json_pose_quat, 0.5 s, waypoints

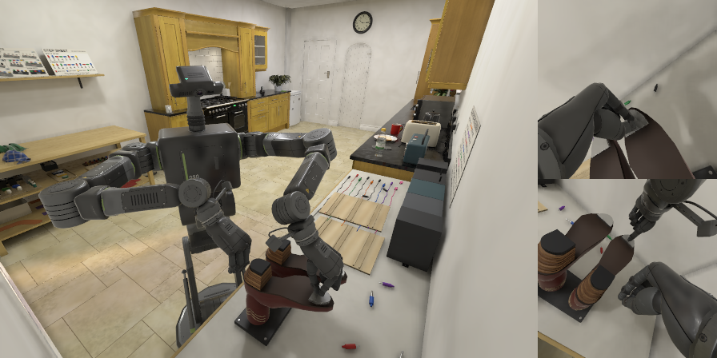R 476 25 288, 0 0 -100, 75 66 0, 0, tips 11 45 124, 23 48 124, 0 54 127, -12 51 122, -27 53 110. L 615 198 261, -1 0 -100, -83 -56 1, 0, tips 15 -38 125, 17 -50 125, 7 -43 74, -10 -40 66, -21 -39 59. Base. Camera 971 -72 778, -84 31 -44, 35 94 0
{"right": {"position": [0.476, 0.025, 0.288], "rotation": [0.002, -0.414, -0.910, 0.001], "gripper": 0.000, "thumb": [0.011, 0.045, 0.124], "index": [0.023, 0.048, 0.124], "middle": [0.000, 0.054, 0.127], "ring": [-0.012, 0.051, 0.122], "little": [-0.027, 0.053, 0.110]}, "left": {"position": [0.615, 0.198, 0.261], "rotation": [0.002, 0.883, -0.469, -0.002], "gripper": 0.000, "thumb": [0.015, -0.038, 0.125], "index": [0.017, -0.050, 0.125], "middle": [0.007, -0.043, 0.074], "ring": [-0.010, -0.040, 0.066], "little": [-0.021, -0.039, 0.059]}, "base": [0.000, 0.000, 0.000]}

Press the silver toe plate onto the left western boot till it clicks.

{"right": {"position": [0.463, 0.087, 0.265], "rotation": [0.002, -0.378, -0.926, -0.001], "thumb": [0.013, 0.044, 0.125], "middle": [0.000, 0.055, 0.128], "ring": [-0.012, 0.052, 0.122]}, "left": {"position": [0.615, 0.199, 0.260], "rotation": [0.004, 0.883, -0.470, -0.002], "thumb": [0.016, -0.045, 0.123], "index": [0.018, -0.046, 0.124], "middle": [0.007, -0.043, 0.071], "ring": [-0.010, -0.041, 0.062], "little": [-0.021, -0.039, 0.056]}}
